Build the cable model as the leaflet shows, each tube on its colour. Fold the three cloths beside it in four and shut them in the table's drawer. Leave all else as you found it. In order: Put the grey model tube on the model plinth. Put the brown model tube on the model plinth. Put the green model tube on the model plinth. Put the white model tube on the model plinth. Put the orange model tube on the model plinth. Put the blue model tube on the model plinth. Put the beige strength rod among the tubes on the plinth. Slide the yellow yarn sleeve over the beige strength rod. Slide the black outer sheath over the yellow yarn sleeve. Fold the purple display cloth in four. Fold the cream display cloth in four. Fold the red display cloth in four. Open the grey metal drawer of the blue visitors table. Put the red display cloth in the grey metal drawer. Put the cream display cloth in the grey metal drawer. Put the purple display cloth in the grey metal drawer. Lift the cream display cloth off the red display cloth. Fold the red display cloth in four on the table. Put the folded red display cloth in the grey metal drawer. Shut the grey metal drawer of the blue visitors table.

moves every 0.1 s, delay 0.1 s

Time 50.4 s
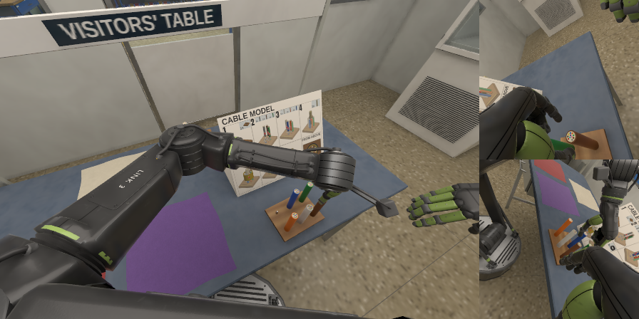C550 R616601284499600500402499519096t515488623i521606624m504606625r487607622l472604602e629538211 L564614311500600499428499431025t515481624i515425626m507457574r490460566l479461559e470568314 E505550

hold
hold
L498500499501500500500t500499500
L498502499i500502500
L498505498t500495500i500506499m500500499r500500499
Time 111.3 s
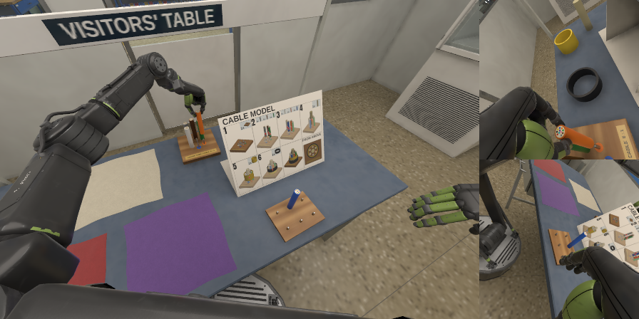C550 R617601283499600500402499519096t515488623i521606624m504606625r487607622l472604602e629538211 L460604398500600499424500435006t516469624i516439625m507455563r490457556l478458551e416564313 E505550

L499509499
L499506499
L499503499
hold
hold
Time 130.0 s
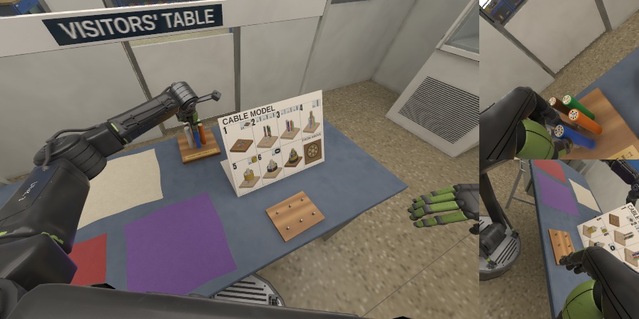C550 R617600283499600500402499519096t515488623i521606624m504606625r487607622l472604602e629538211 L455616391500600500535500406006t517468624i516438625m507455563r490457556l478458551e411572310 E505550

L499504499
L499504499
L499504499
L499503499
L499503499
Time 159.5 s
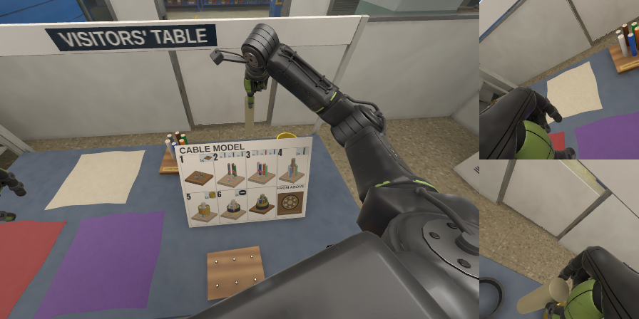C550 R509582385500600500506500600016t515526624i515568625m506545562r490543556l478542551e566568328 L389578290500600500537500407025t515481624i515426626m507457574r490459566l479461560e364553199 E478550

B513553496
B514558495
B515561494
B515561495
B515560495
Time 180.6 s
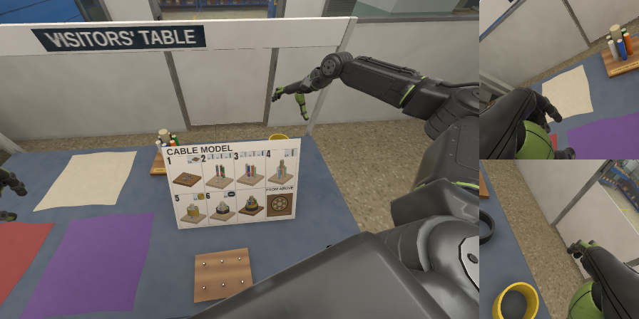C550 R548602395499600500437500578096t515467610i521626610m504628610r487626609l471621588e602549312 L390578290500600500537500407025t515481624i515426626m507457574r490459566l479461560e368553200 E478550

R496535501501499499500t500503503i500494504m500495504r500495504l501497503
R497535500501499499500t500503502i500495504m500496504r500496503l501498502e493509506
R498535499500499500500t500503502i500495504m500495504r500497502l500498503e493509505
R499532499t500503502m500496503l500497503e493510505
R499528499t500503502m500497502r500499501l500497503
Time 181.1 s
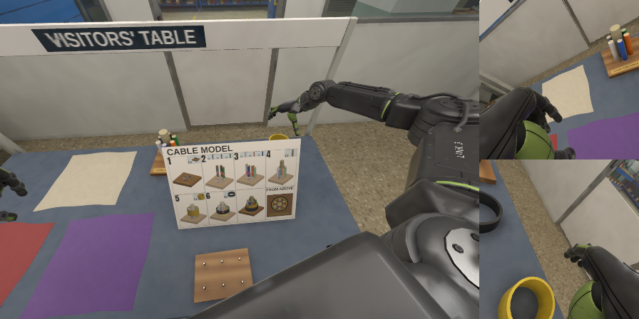C550 R546624396500600499435500576096t515473614i521618617m504619618r488619614l472617592e598556316 L390578290500600500537500407025t515481624i515426626m507457574r490459566l479461560e368553200 E478550

R500522499t500503502r500499501
R501518499i500498500m500499500
R500513499t500505502i500496502m500497501
R500509499t500501501i501500500m500499500
R500504499m500501500
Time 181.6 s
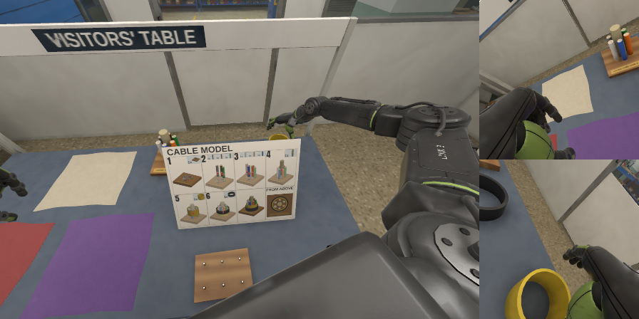C550 R546635396500600500435500576096t515478617i521614619m504616619r488618615l472614595e596560317 L390578290500600500537500407025t515481624i515426626m507457574r490459566l479461560e368553200 E478550

Ri500502499
Rm500501500
hold
R501499499t500501500m500499500r500499500
R501501499
R501504499r500499501l500499501
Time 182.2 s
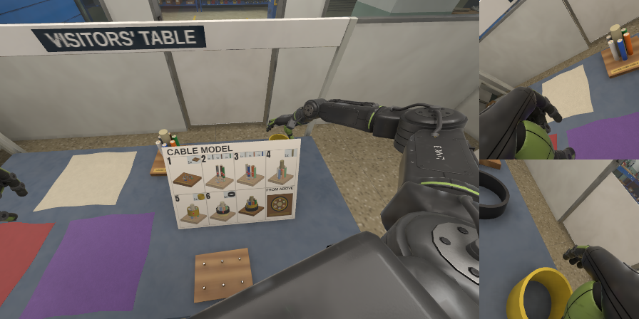C550 R546636396500600500435500576096t515478617i521616618m504617619r488617615l472614595e596561317 L390578290500600500537500407025t515481624i515426626m507457574r490459566l479461560e368553200 E478550

R500507499t500504502i500498501
R500509499t500502501m500498502r500498501l500498502
R500510499t500504501i500498501m500499500
R501511499501500500500t501500500i500498501m500498502r500498501
R501510499t500502501m500499500
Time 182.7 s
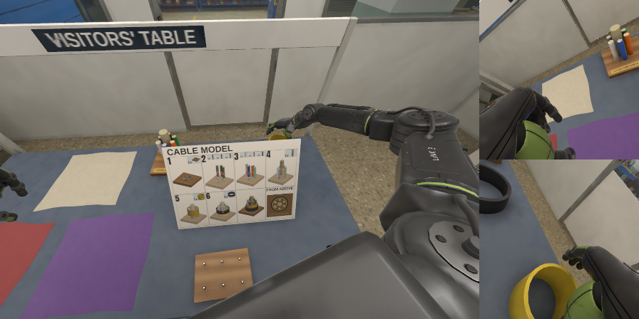C550 R546641396500600500435500576096t515482619i521614619m504615620r488615617l472612597e595563317 L390579290500600500537500407025t515481624i515426626m507457574r490459566l479461560e368553200 E478550

R500508499t500507503i500496502m500498501
R500505499t499500500i500501500m500499500
R500503499t500505501i500497501m500498501
R501502499t500495498i500502499m500501500
Ri500501500
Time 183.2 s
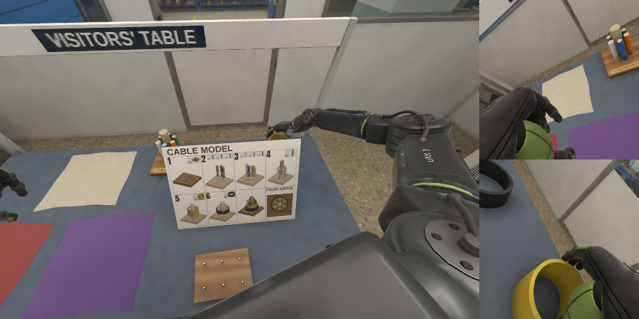C550 R546645396500600500435500576096t515485620i521611620m504613621r488614617l472612597e594565318 L390578290500600500537500407025t515481624i515426626m507457574r490459566l479461560e368553200 E478550

Rm500501500
Rt500503502i500496502m500495503r500495503l500495503
Rt500510505i500488505m500488504r500489504l500490506
Rt500511505i500488505m500488504r500488504l500491506
Rt500510504i500491504m500489502r500490502l500492505
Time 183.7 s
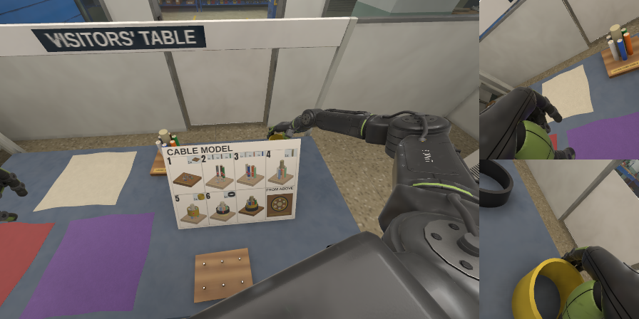C550 R546645396500600500435500576096t515487622i521605624m504604625r488605621l472604602e594565318 L390578290500600500537500407025t515481624i515426626m507457574r490459566l479461560e368553200 E478550

Rt501502500i500502499m500503500r500498501l500498502
R500499499t501509502i500498501m500503500
Rt501516503i500493502m500501500
Rt500515503i500491503m500497501
Ri500489503r500499500
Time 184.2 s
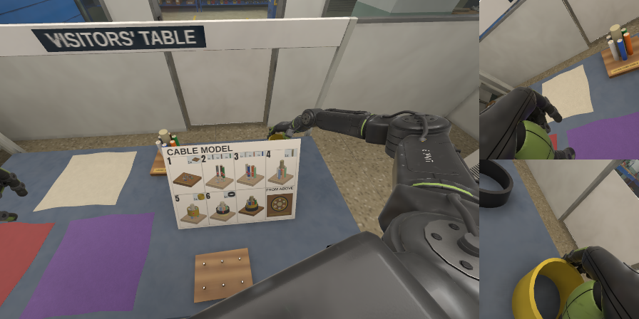C550 R546645396500600500435500576096t515492623i521607623m504603625r488603622l472601604e594565318 L390578290500600500537500407025t515481624i515426626m507457574r490459566l479461560e368553200 E478550

Rt500513503i499486504m500492500r500498500l501500500
Rt501517504i499483505m500492500r500493500l500496502
Rt501518504
Rt501520504i500486504m500495500
Rm500497500
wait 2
R501500499
R501498499
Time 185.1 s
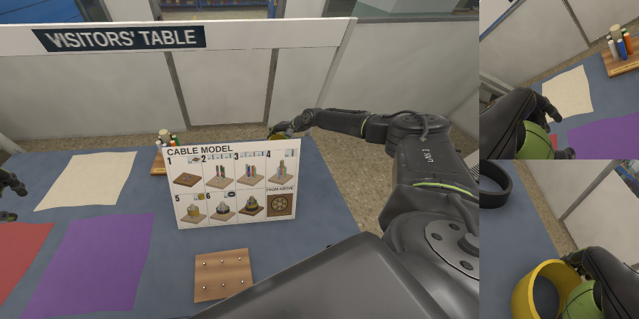C550 R546644396500600500436500576096t514488623i522607624m504600625r488596622l472597606e594565318 L390579290500600500537500407025t515481624i515426626m507457574r490459566l479461560e368553200 E478550

R501496499
R500494499
R500491499
R500490499
R500488499
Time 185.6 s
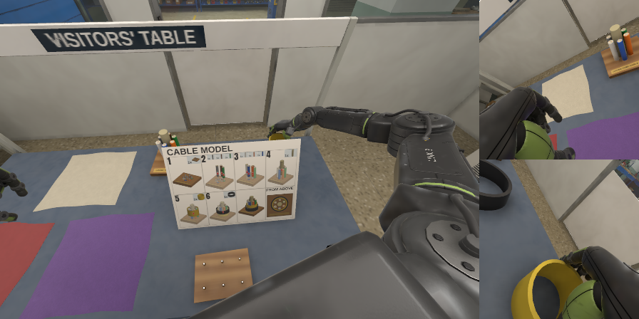C550 R546642396500600500436500576096t514488623i522607624m504600625r488596622l472597606e595564317 L390578290500600500537500407025t515481624i515426626m507457574r490459566l479461560e368553200 E478550

R500487499500499500500e501492501
R500485499t502522505i498485504
R500485499
R500484499
R500485499
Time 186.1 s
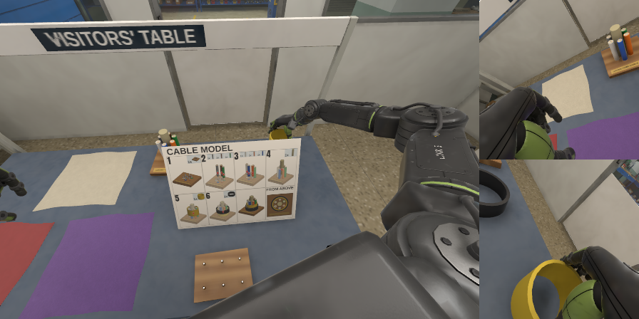C550 R546634396500600500435500576096t515485622i521607624m504600625r488596622l472597606e597560317 L390578290500600500537500407025t515481624i515426626m507457574r490459566l479461560e368553200 E478550

R500486499
R500489499
R500491499
R500493499
hold
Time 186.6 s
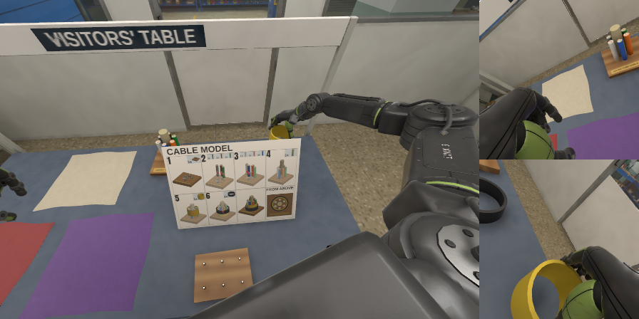C550 R546630396500600500435500576096t515485622i521607624m504600625r488596622l472597606e598558316 L390578290500600500537500407025t515481624i515426626m507457574r490459566l479461560e368553200 E478550

hold
R500498499
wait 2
R500496499
R500493499
R500489499
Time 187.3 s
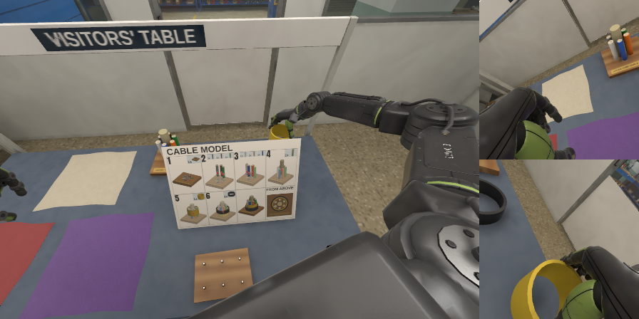C550 R546628396500600500435500576096t515485622i521607624m504600625r488596622l472597606e598557316 L390578290500600500537500407025t515481624i515426626m507457574r490459566l479461560e368553200 E478550

R500485499
R500481499
R500479499
R499476499
R498473498
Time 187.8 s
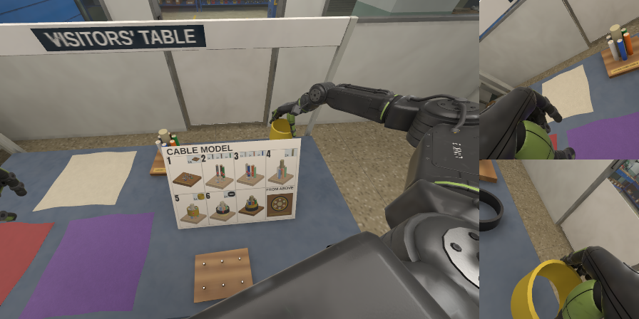C550 R546619396500600500435500576096t515485622i521607624m504600625r488596622l472597606e600554315 L390578290500600500537500407025t515481624i515426626m507457574r490459566l479461560e368553200 E478550

R495470497
R492469497500501500500e499487501 Le500501501
R490475496500506500500t501525506i499487504m501498501
R490483496500511500500
R491489496500513500500
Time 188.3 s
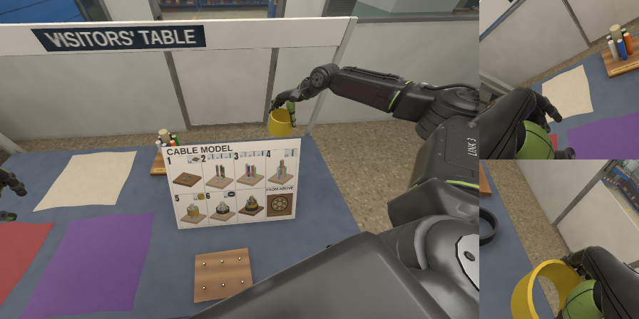C550 R542606395500600500442500581096t515486622i521607624m505601626r488596622l472597606e600549314 L390578290500600500537500407025t515481624i515426626m507457574r490459566l479461560e368553200 E478550

R490490496500514500500
R489490496500515500500
R488491495500515500500
R487492495500514500500
R487493495500514500500
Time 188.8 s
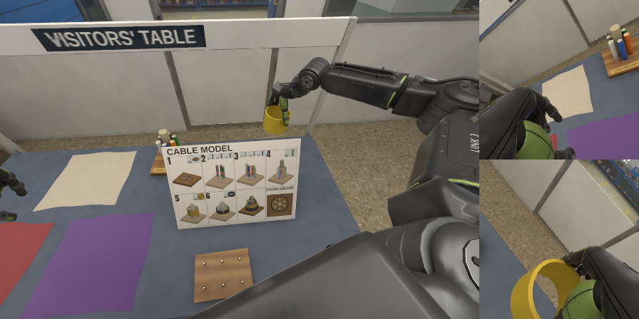C550 R537602394500600500463500593096t515487622i521607624m505601626r488596622l472597606e599547315 L390578290500600500537500407025t515481624i515426626m507457574r490459566l479461560e368553200 E478550

R487493495500515500500
R486493494500515500500
R485492494500515500500e486492509
R486492495500514500500e485490509
R486493495500514500500e483492510
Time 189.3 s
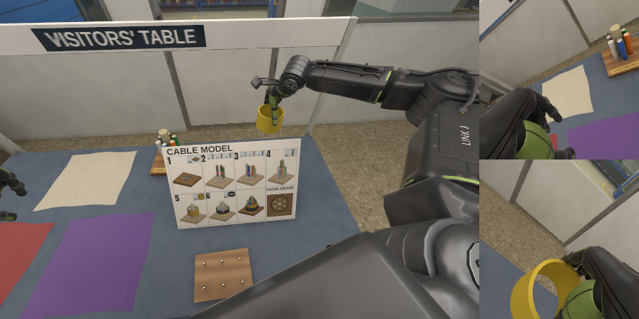C550 R529599391500600500492500600096t515487622i521607624m505601626r488596622l472597606e592543320 L390578290500600500537500407025t515481624i515426626m507457574r490459566l479461560e368553200 E478550

R486494494500514500500e483496510
R486493494500514500500e482496510
R487493495500515500500
R487493495500515500500
R486493495499514500500
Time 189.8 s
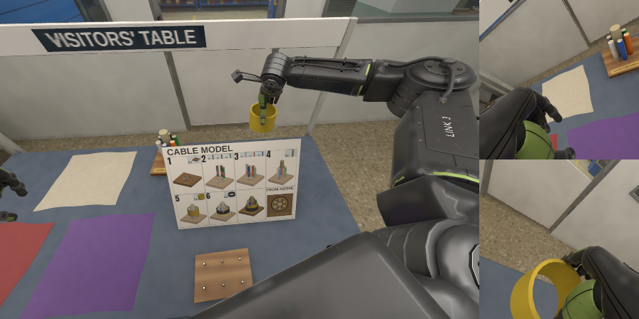C550 R521597389500600500519500598096t515487623i521607624m505601626r488596622l472597606e583541325 L390578290500600500537500407025t515481624i515426626m507457574r490459566l479461560e368553200 E478550

R487493495499513500500t500523505i500486504m499496500
R490494496500511500500
R492495496500509500500
R494496496500508499500
R495497497500506499500
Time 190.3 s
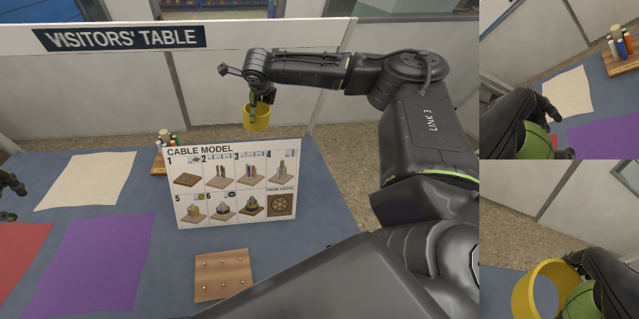C550 R516594387500600499538501592096t515489623i521608623m504602626r488596622l472597606e575539328 L390579290500600500537500407025t515481624i515426626m507457574r490459566l479461560e368553200 E478550

R497497498500504500500
hold
hold
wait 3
R501499500
R502499500t499520504m500494500
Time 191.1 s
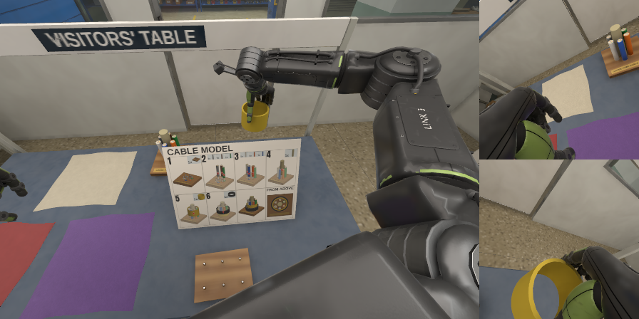C550 R515594387500600499542501591096t515489623i521608623m504602626r488596622l472597606e573539329 L390578290500600500537500407025t515481624i515426626m507457574r490459566l479461560e368553200 E478550

hold
hold
hold
B500502500
B502507499
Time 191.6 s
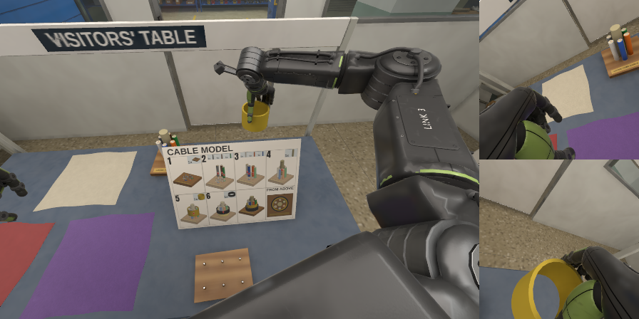C550 R515594387500600499542501591096t514489623i521607624m504602625r488596622l472597606e573539329 L390578290500600500537500407025t515481624i515426626m507457574r490459566l479461560e368553200 E478550

B504515498
B505524497
B507532496
B509539495
B510545495
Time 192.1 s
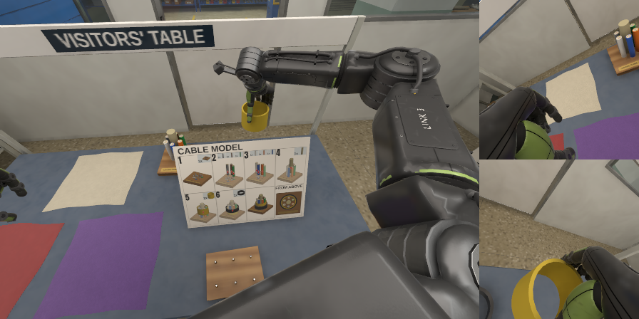C550 R514594387500600499542501591096t514489623i521607624m504602625r488596622l472597606e572539329 L389578290500600500537500407025t515481624i515426626m507457574r490459566l479461560e367553199 E478550

B511551494
Rt501520504i499485504 B512554493
B513558492
B514561492
B515562492
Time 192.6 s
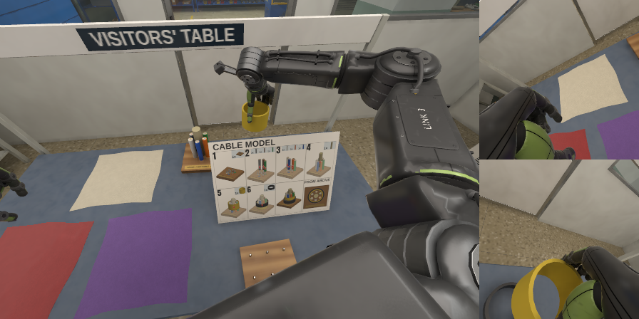C550 R515594387500600499542501591096t514489623i521606624m504601625r488596622l472597606e572539329 L390578290500600500537500407025t515481624i515426626m507457574r490459566l479461560e367553200 E478550

B514561493
B514561493
B513559493
B513557493
B512552493
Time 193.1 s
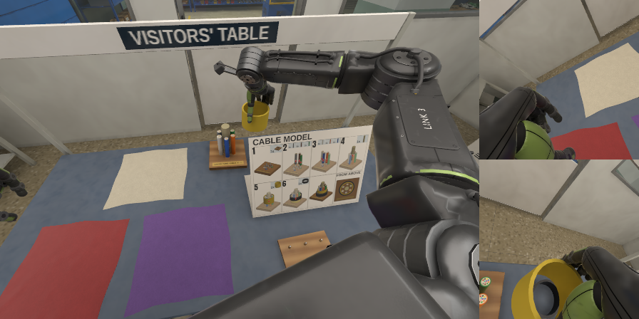C550 R515594387500600499542501591096t514489623i521606624m504601625r488596622l472597606e574539329 L390579290500600500537500407025t515481624i515426626m507457574r490459566l479461560e368553200 E478550

B510546494
B509540495
Rt502519504i499487504m500495501 B508534496
B506527497
B504518498
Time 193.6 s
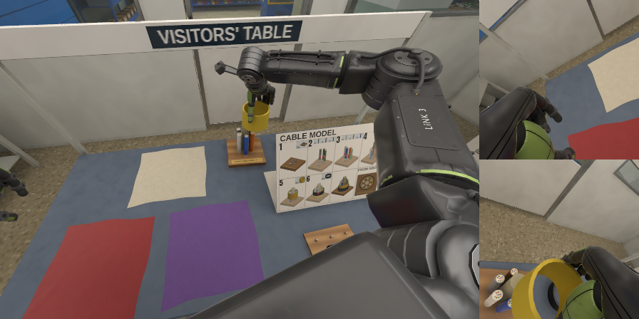C550 R516594387500600499542501591096t515489623i521607624m504601626r488596622l472597606e575539329 L391579290500600500537500407025t515481624i515426626m507457574r490459566l479461560e369553200 E478550

B502510499
hold
hold
Rt499519504i499486504
hold
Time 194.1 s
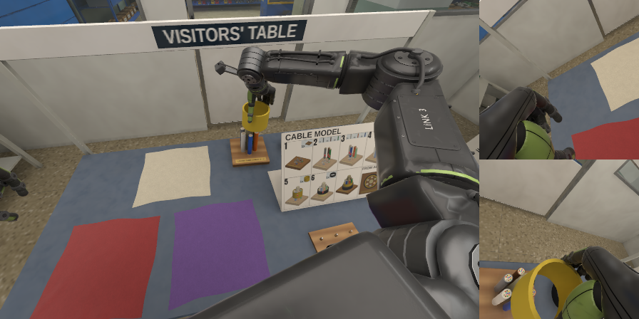C550 R515594387500600499542501591096t515489623i521607624m504601626r488596622l472597606e573539329 L390578290500600500537500407025t515481624i515426626m507457574r490459566l479461560e368553200 E478550

hold
hold
hold
Ri500485504
hold
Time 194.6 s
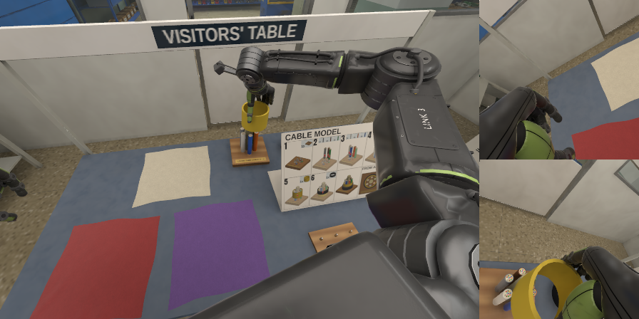C550 R515594387500600499542501591096t514488623i520607624m504601626r488596622l472597606e573539329 L390579290500600500537500407025t515481624i515426626m507457574r490459566l479461560e368553200 E478550

hold
R500499502
R498500505
R496500509i499488503
R495501513
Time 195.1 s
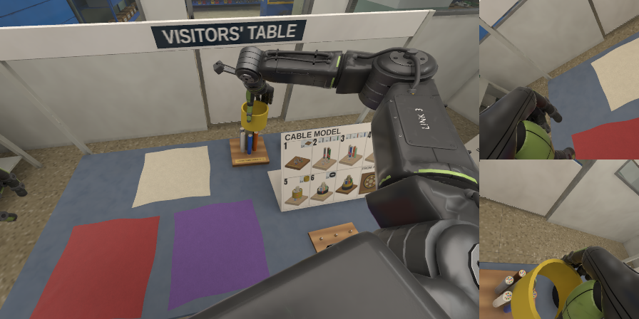C550 R514594389500600499542501591096t514488623i521606624m504601626r488596622l472597606e571540329 L390578290500600500537500407025t515481624i515426626m507457574r490459566l479461560e368553200 E478550

R495503515501500500500t501519504i499487503
R495506516
R496512511
R499518504
R501519500
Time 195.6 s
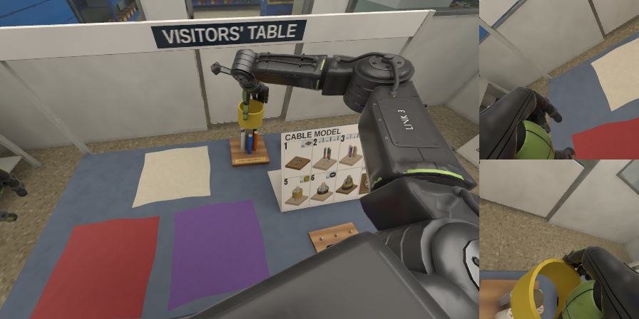C550 R511600396500600500542500591096t515489623i520605624m504601626r488596622l472597606e566543331 L390579290500600500537500407025t515481624i515426626m507457574r490459566l479461560e368553200 E478550

R502517499
R501513499
R501511499e497503501
R501508499
R501505499
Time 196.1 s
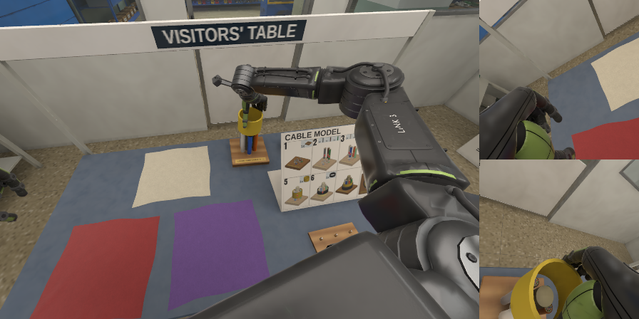C550 R511608396500600500542500591096t515489623i520605624m504601626r488596622l472597606e565546332 L390579290500600500537500407025t515481624i515426626m507457574r490459566l479461560e368553200 E478550

R501502499
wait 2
R501499499
R501500500499500500500
R501501500
R501502500499500500500
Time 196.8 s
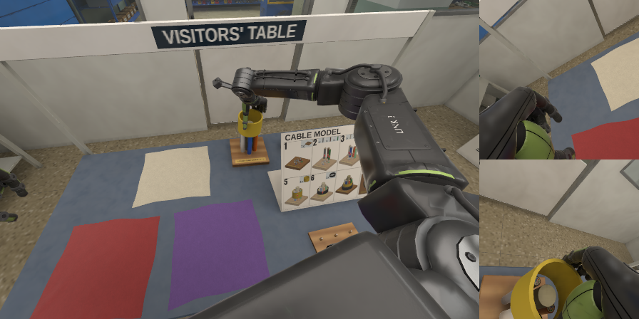C550 R511609396500600499542501591096t515489623i520605624m504601626r488596622l472597606e565547332 L390579290500600500537500407025t515481624i515426626m507457574r490459566l479461560e368553200 E478550

R501503499
R501503499t499518504m500494501
R501503499
R501503499
R501503499
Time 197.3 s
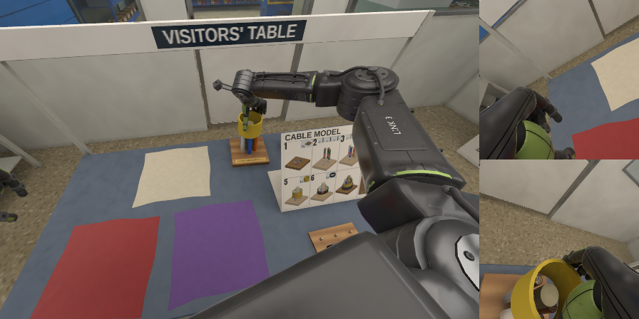C550 R511612396500600498542501591096t514488623i520605624m504601626r488596622l472597606e565548332 L390579290500600500537500407025t515481624i515426626m507457574r490459566l479461560e368553200 E478550

R501503499
R501503499
R501503499
R501504499
R501504499t501519504i500489503
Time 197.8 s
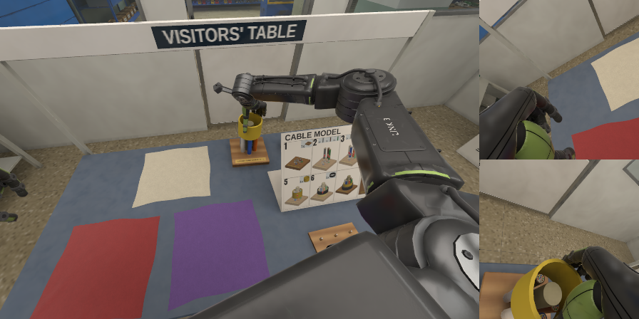C550 R511614396500600498542501591096t514488623i520605624m504601626r488596622l472597606e564550332 L390579290500600500537500407025t515481624i515426626m507457574r490459566l479461560e368553200 E478550

R501503500
R501502500
R501503499
R501503499i500487504
R501504499
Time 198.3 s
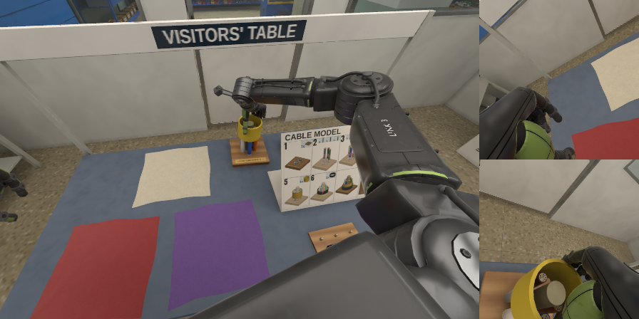C550 R511617396500600498542501591096t514490623i521605624m504601626r488596622l472597606e564551332 L390579290500600500537500407025t515481624i515426626m507457574r490459566l479461560e368553200 E478550

R501503499
R501503499t501518504i499487504m500496500
R501503499
R501504499
R501503499
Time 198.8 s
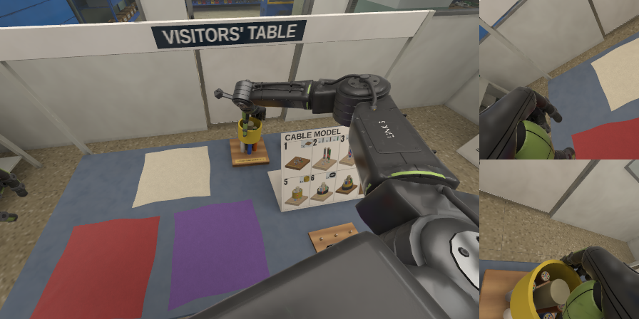C550 R512619396500600498542501591096t514487623i521606624m504600626r488596622l472597606e564552332 L390579290500600500537500407025t515481624i515426626m507457574r490459566l479461560e368553200 E478550

R501503499
R501503499
R501503499
R501503499
R501503499
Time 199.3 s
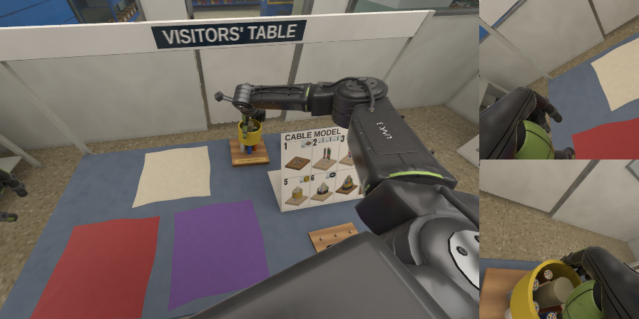C550 R512622396500600498542501591096t514487623i521606624m504600626r488596622l472597606e563553332 L390579290500600500537500407025t515481624i515426626m507457574r490459566l479461560e368553200 E478550

R501504499
R501504499
R501503499e496498501
R501503499e498499500
R501502499
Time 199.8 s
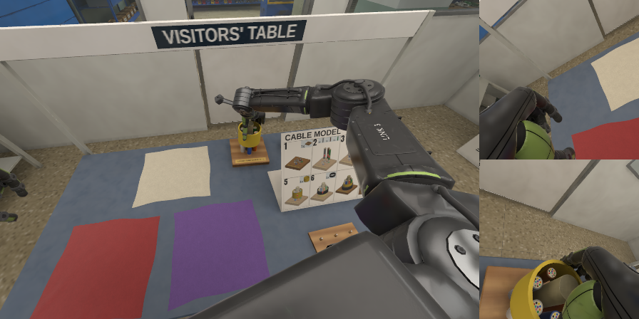C550 R511624396500600498542501591096t514487623i521606624m504600626r488596622l472597606e563554332 L390579290500600500537500407025t515481624i515426626m507457574r490459566l479461560e368553200 E478550

R502503499
R501503500
R501504499
R501503499
R501503499
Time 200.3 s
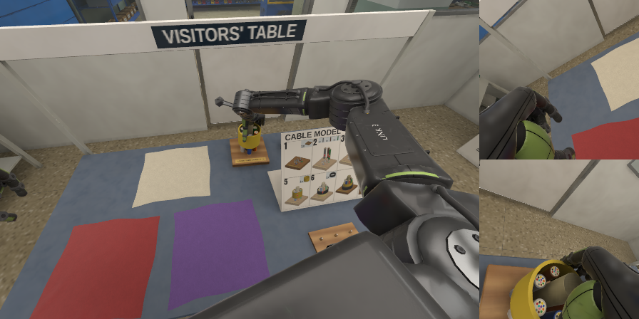C550 R511626396500600498542501591096t514487623i521606624m504600626r488596622l472597606e562555332 L390578290500600500537500407025t515481624i515426626m507457574r490459566l479461560e368553200 E478550

R501503499
R501503499
R501503499
R501504499
R501503499
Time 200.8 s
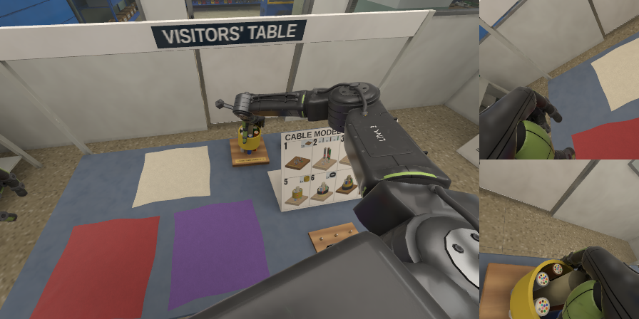C550 R512629396500600498542501591096t514487623i521606624m504600626r488596622l472597606e562556332 L390578290500600500537500407025t515481624i515426626m507457574r490459566l479461560e368553200 E478550

R501503499
R501502499
R501501499
R501501499
hold
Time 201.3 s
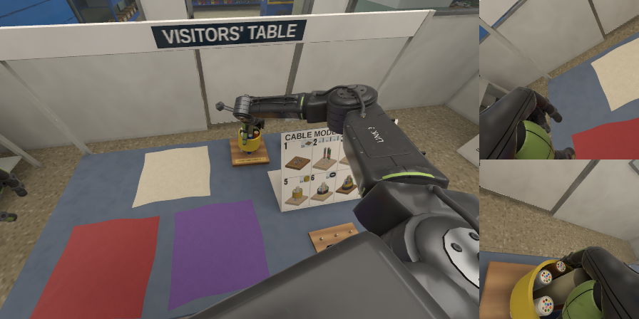C550 R512631396500600498542501591096t515487623i521606624m504600626r488596622l472597606e562557332 L390578290500600500537500407025t515481624i515426626m507457574r490459566l479461560e368553200 E478550

hold
hold
Rt501510503i500494502m500499500
Rt500499500i500501500m500499500
Rt500498499i500502499m500502500r500502500l500502499
Rt500497498i500507497m500505500r500505500l500504498
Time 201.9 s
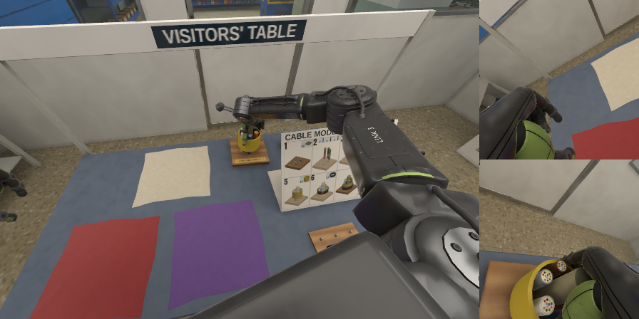C550 R512631396500600498542501591096t515486622i521606624m504600626r488596622l472597606e562557332 L390578290500600500537500407025t515481624i515426626m507457574r490459566l479461560e368553200 E478550

Rt500493496i500510495m500512496r500512498l500510494
Rt500495497m500511495r500516496l501511494
Rm500508496
Rt502500500r500507497
Rl499504497
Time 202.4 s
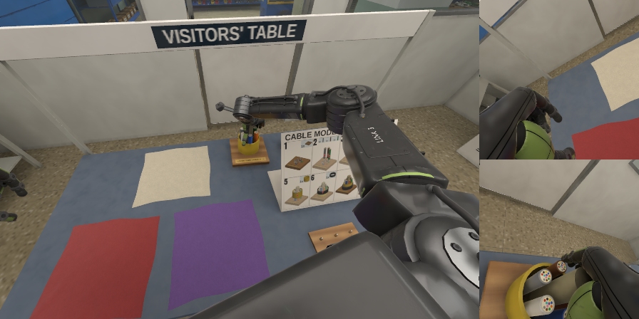C550 R512631396500600498542501591096t515480619i521612621m504613622r488613618l473608600e562557332 L390578290500600500537500407025t515481624i515426626m507457574r490459566l479461560e368553200 E478550

hold
hold
Rt498500500
hold
R501496499
R501490499
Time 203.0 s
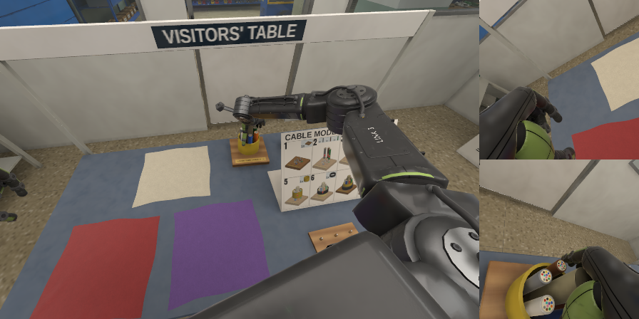C550 R512631396500600498542501591096t515480619i521612621m504613622r488614617l472611597e562557332 L390578290500600500537500407025t515481624i515426626m507457574r490459566l479461560e368553200 E478550

R501481499t500500499i500501498m500501499l500501500
R500473500i500501498
R501464500t500499499i500502498m500501499r500501499e504482500
R501458499501500500500i500504497e504477499
R501454498i501505497m500501500l500502498
